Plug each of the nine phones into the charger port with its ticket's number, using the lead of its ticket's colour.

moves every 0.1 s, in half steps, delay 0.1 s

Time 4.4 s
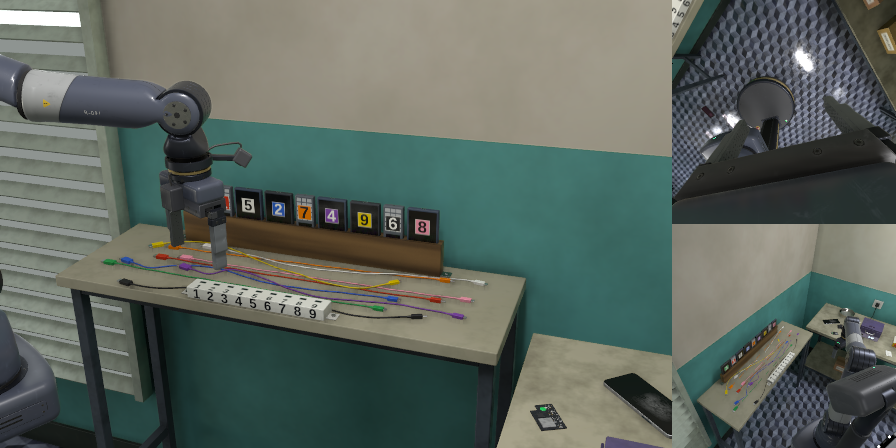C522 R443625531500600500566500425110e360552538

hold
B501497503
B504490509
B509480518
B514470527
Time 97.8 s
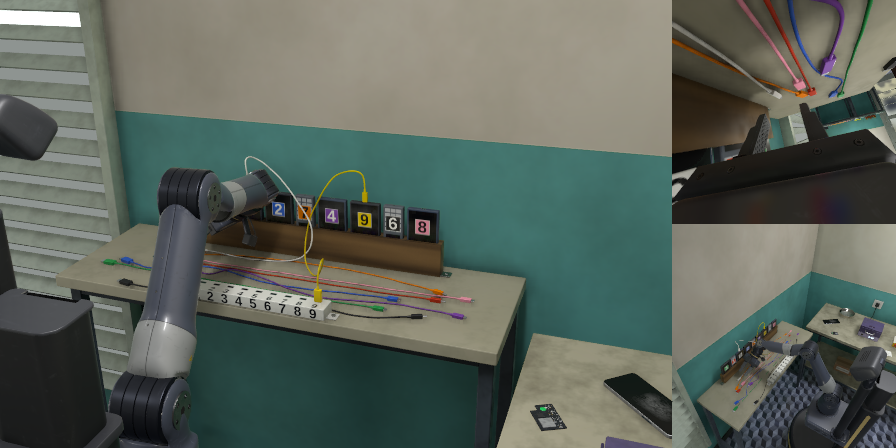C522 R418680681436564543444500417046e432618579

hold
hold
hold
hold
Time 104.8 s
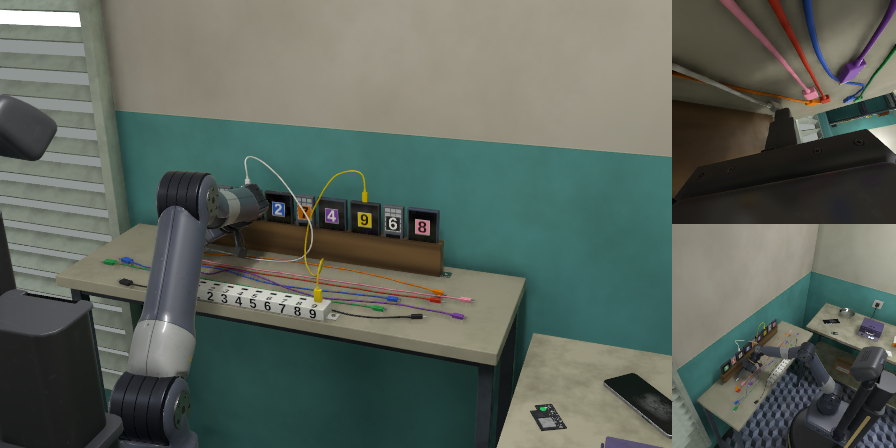C522 R413688687439563548439501421000e430621583

R516478492507482484500
R523474491510480482500
R523478491510480482500
R518486491509484488500
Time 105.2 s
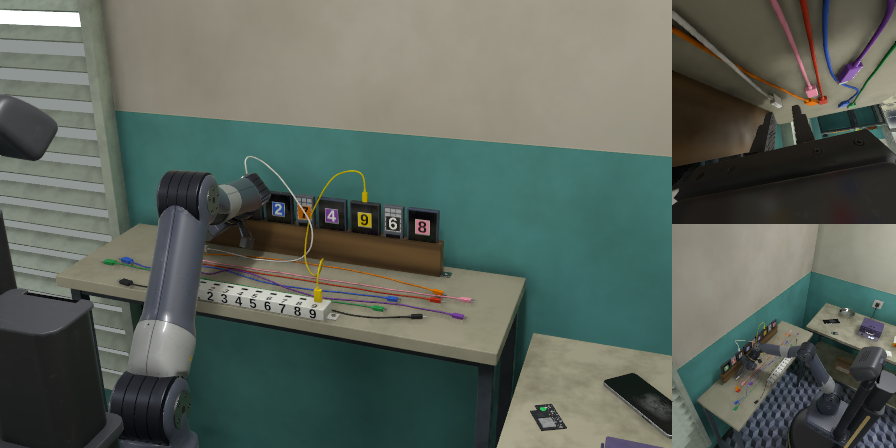C522 R416685686440567544448510415030e431620582

R510492494506490491500
R505496497
hold
hold
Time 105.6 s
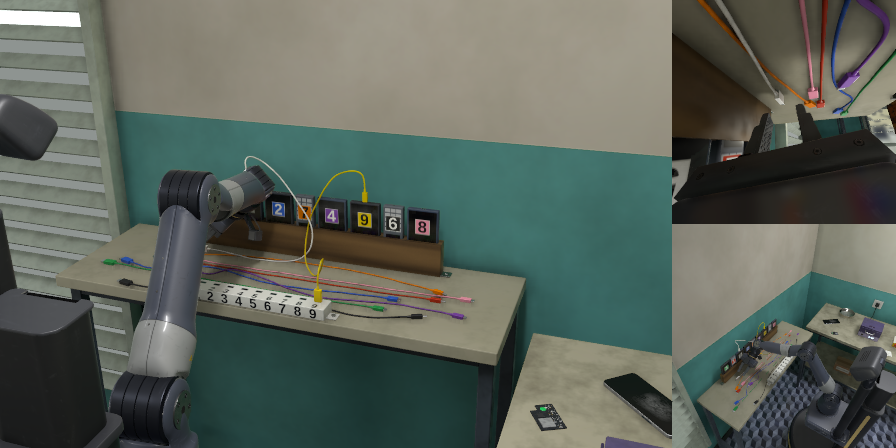C522 R419683685442570542456517412036e432620581

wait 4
R499500498
hold
hold
R501498497
hold
R501500497500500500489
R498500501499504503500
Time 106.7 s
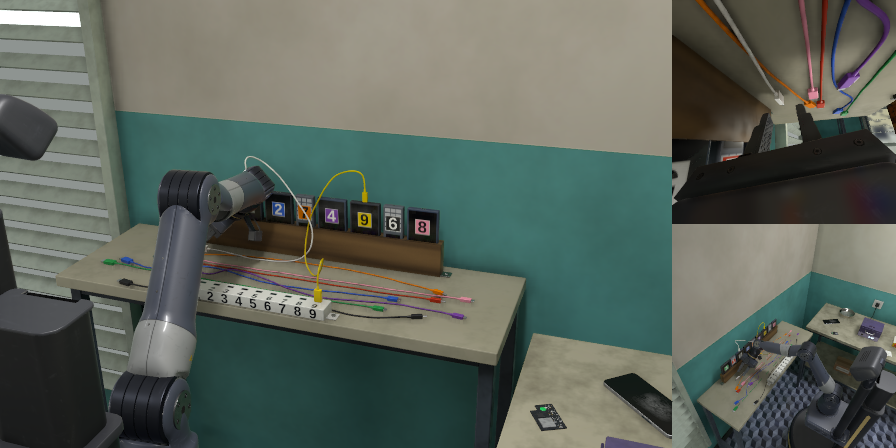C522 R419683685442570542456517412035e431620582

R496504505497510507500
R493506507495516508500
R490508511495522510500
R489508513494526513500
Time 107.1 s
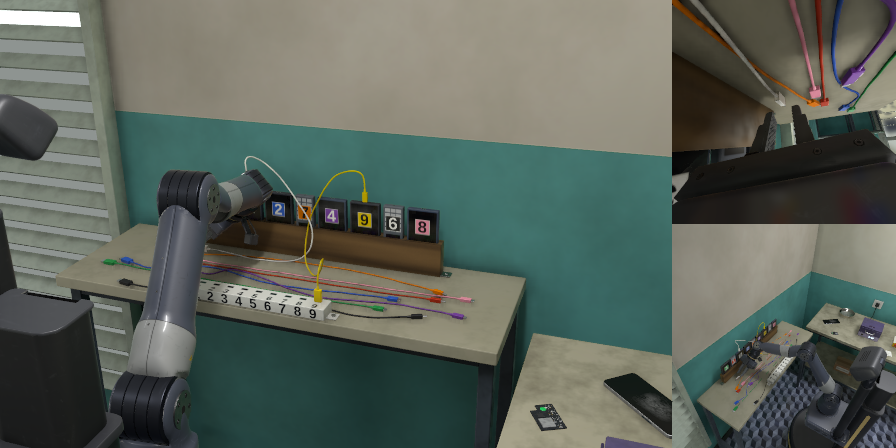C522 R417684687443568546448513416025e431620582

R489510513494526513500
R489510513496524512500
R492510510495520510500
R494510506495514508500
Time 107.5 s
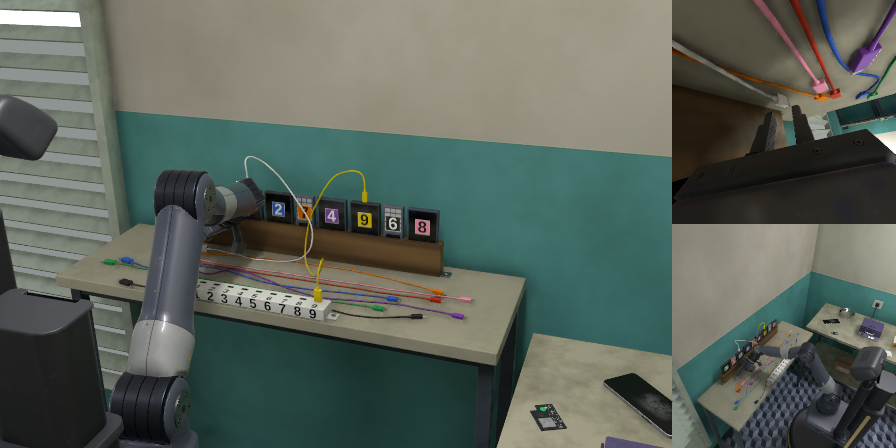C522 R415687690446565554431502428025e429620582

R497514502498508504500
R500516500
R501516497
R501516497
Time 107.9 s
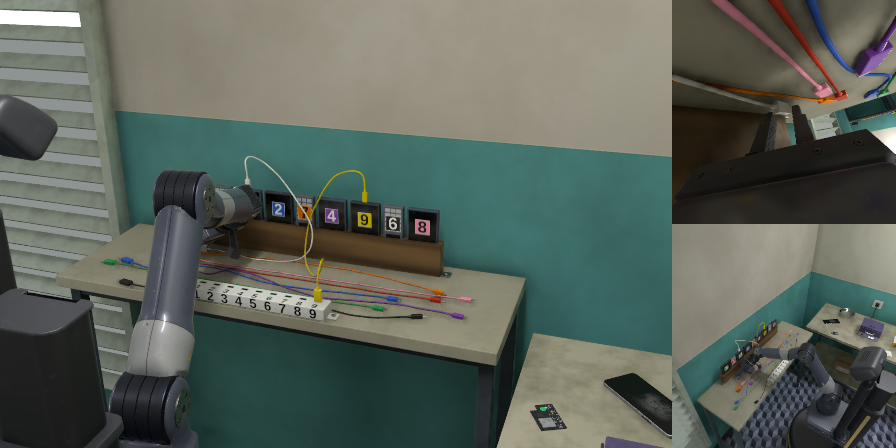C522 R414691691446564555428500430025e429620583

R501510497
hold
hold
R502502499500502500475
hold
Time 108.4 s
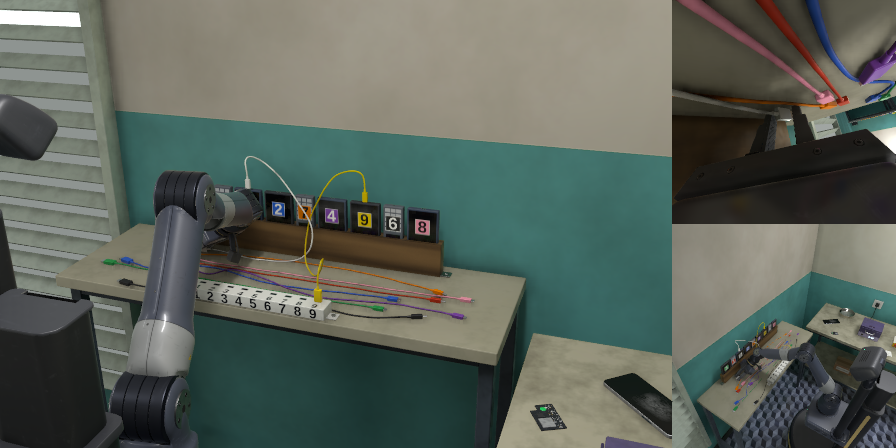C522 R414692691446564555428500430025e429621583

hold
hold
R498502497
hold
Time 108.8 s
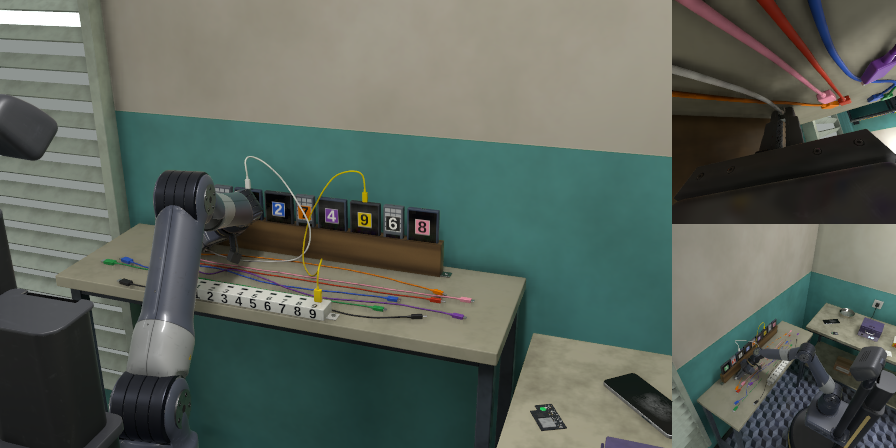C522 R415692691447564556427500431007e429621583

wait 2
R498490497
R499474494496498498500
R505452481492496491500
R511440468487494482500
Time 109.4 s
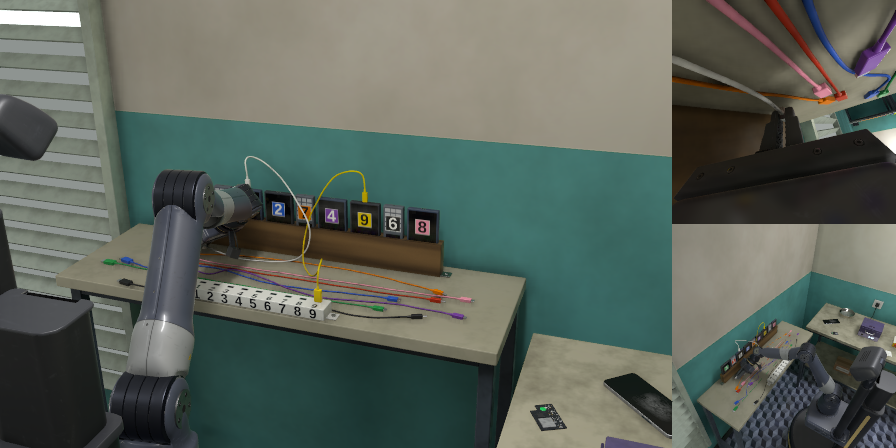C522 R415687689448567553429500430007e428619581

R514438458483494475500
R517448452479494473500
R520454448479492473500
R524458448481492472500
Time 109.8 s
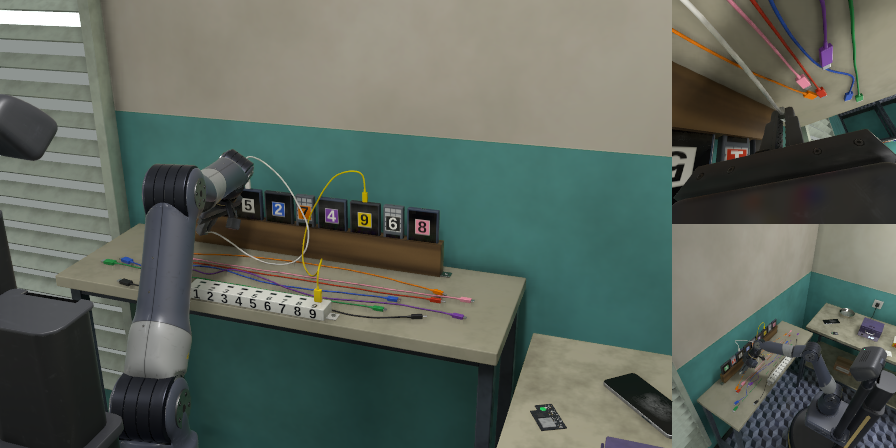C522 R418675679461583540432503426007e426614574

R526466447481492472500
R528470446479492470500
R529476447479492470500
R530480446481492472500
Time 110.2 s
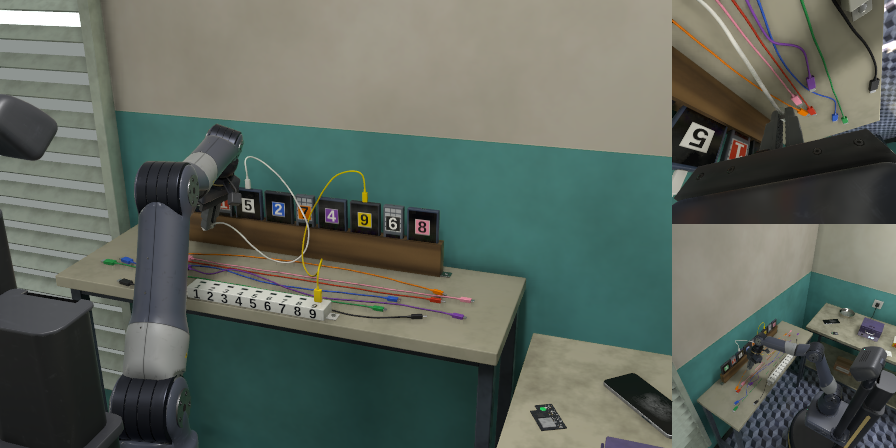C522 R424669668479594525438506422007e424612570

R534486444481492472500
R536490443482490471500
R537496442482490471500
R539500441481492472500
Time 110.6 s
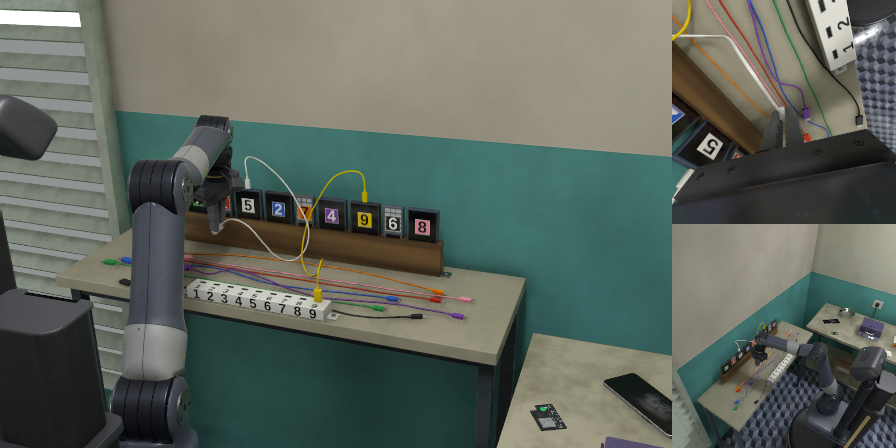C522 R432667656499599511445508417007e422610566

R541506437479492470500
R542512439479492470500
R542514439481492472500
R542516439479492473500
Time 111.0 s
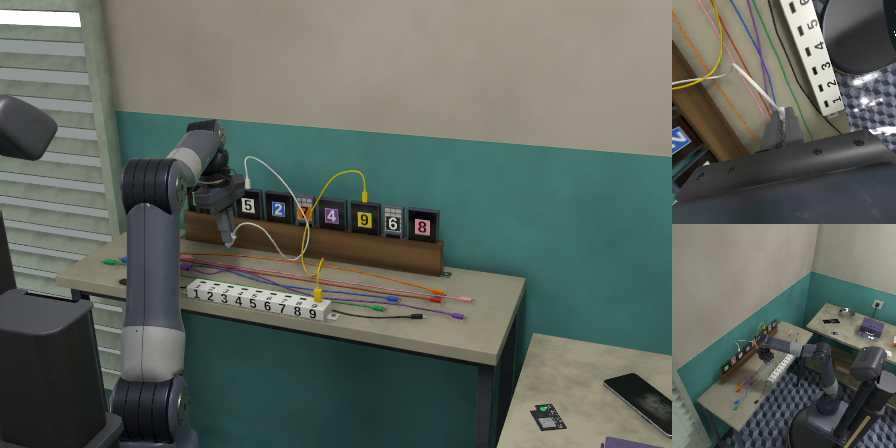C522 R441669643520598496451507413007e421608561

R540518438478492471500
R536520440479492470500
R533518442481492472500
R530518446481494472500
